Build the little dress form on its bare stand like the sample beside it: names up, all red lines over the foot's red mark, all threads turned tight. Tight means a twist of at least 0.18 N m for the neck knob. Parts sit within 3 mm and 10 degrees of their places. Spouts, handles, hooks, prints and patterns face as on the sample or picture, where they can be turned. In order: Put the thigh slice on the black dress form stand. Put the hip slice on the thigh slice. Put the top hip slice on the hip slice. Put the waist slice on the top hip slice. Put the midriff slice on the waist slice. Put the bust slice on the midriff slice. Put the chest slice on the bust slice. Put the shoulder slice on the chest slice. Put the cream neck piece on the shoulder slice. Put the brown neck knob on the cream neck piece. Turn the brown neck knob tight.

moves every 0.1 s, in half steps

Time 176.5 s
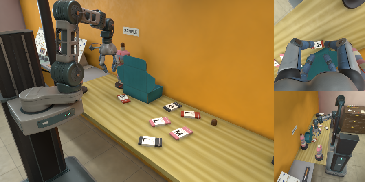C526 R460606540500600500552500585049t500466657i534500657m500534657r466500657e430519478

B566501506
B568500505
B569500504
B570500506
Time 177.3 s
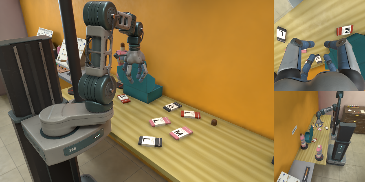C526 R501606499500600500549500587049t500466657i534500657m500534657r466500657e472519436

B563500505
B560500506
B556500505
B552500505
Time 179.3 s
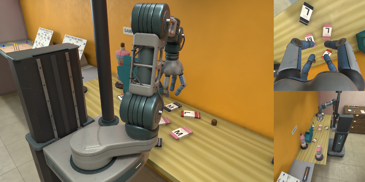C526 R540606464500600500545500589049t500466657i534500657m500534657r466500657e513520401

R574532504500484500500
R591542504500482500500
R606548503502480499500
R610550502502478499500
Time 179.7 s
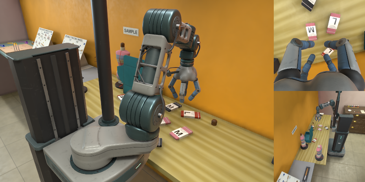C526 R560616465500600500532500595049t500466657i534500657m500534657r466500657e523525409

R610550505502478499500
R610550505500478497500
R610552505500478497500
R610554505502478499500
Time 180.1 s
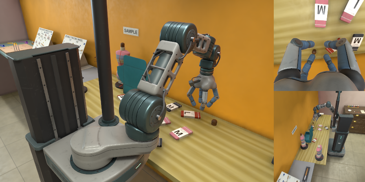C526 R584627466499600500516500599049t500466657i534500657m500534657r466500657e538536417

R607556505502480499500
R587558504500482497500
R562560505500486497500
R537550503
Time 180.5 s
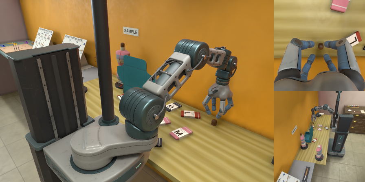C526 R603639467499600500502500600049t500466657i534500657m500534657r466500657e551552423

R517536503500498497500
R504518502
R498508501
hold
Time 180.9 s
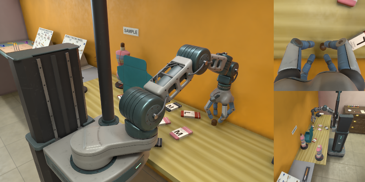C526 R605645467500600500501500600049t500466657i534500657m500534657r466500657e552556424

hold
hold
R497502510
R495504521
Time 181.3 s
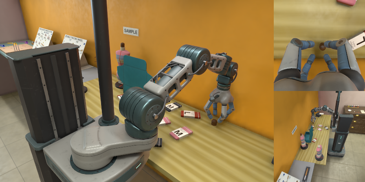C526 R605645468500600500502500600049t500466657i534500657m500534657r466500657e552556425

R493508525
R496512518
R497524507
R500532503
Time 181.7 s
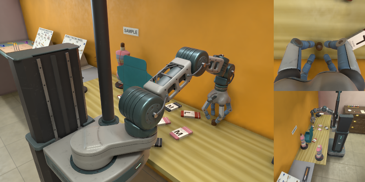C526 R604648471500600500502500600049t500466657i534500657m500534657r466500657e552559428

R500534500
R500528500t500506500i494500500m500495500r505500500
R500518500t500512500i488500500m500489500r511500500
R500510500t500512500m500489500r512500500
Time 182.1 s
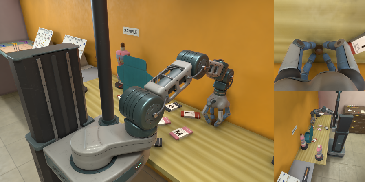C526 R604655471500600500502500600035t500474658i527500657m500528657r472500657e553562428

Rt500505500m500492500r508500500
Rt500507497i489500496m500489496r511500496
Rt500516492i476500488m500476488r523500488
Rt500525486i464500477m500464477r535500477
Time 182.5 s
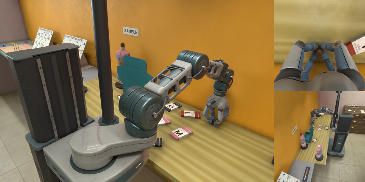C526 R604655472500600500501500600024t500479656i522500657m500522657r478500657e553562428

R500496500t500525485i463500474m500463475r536500475
R500486500
R499470498i464500475
R497454500500498500500t500523486
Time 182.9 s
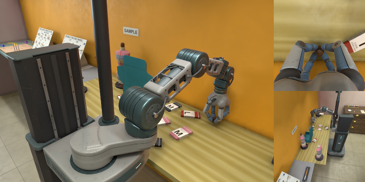C526 R604650471500600500501500600022t500480656i520500656m500521656r479500656e553560428

R494444499500496500500
R476442497500488500500
R454442494500476500500
R430440491500462500500
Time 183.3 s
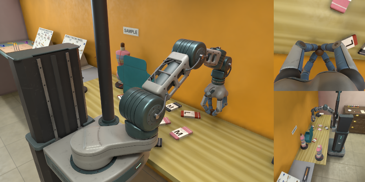C526 R597638471501600500488500599022t500480656i520500656m500521656r479500656e548550425

R411440490498452501500
R403440488498446501500
R401440489500444503500
R401442489500444503500
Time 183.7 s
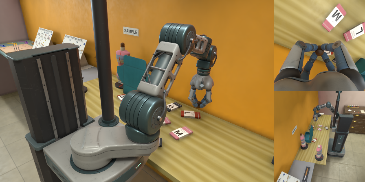C526 R576625468501600501450500587022t500480656i520500656m500521656r479500656e535535416

R403444491498444501500
R403442491498444501500
R401442492498444501500
R401444492498444501500
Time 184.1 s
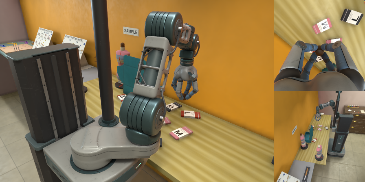C526 R555612466501600501419501559022t500480656i520500656m500521656r479500656e523526407

R402444494500444503500
R402442494500444503500
R401442492498444501500
R399444493498444501500
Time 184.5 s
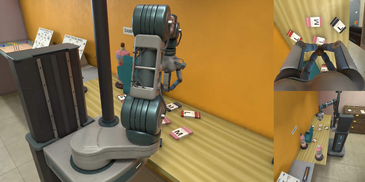C526 R537602464501600501404501526022t500480656i520500656m500521656r479500656e513520397

R402444494498444501500
R402442494498442501500
R402442494498442501500
R402442494498444501500
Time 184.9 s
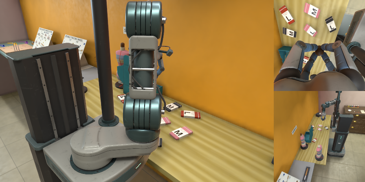C526 R513588462501600501402501479022t500480656i520500656m500521656r479500656e507518391

R402444494498446501500
R410448495498450501500
R423456496498456501500
R443468496498466501500
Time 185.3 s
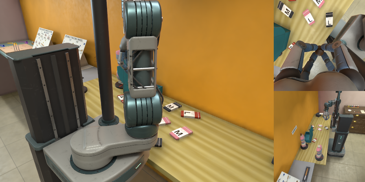C526 R495578461500600501416501446022t500480656i520500656m500521656r479500656e505518389

R462478498498478501500t500522487i464501474m500464474r535501476
R482488498
hold
R500498500500500500500
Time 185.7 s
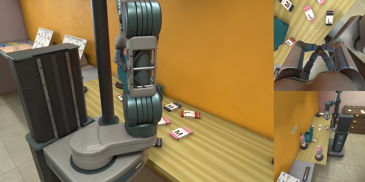C526 R492575460500600500419500441022t500480656i520500656m500521656r479500656e505518390

hold
R500500500
B497500500
B491500500
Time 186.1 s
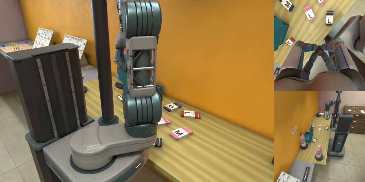C526 R491575461500600500419500441022t500480656i520500656m500521656r479500656e505518390

B484500499
B477500498
B471500497
B465500496
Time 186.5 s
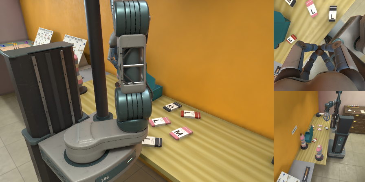C526 R483575468500600500419500441022t500480656i520500656m500521656r479500656e498518397

B460500495
B455500494
B450500494
B445500494
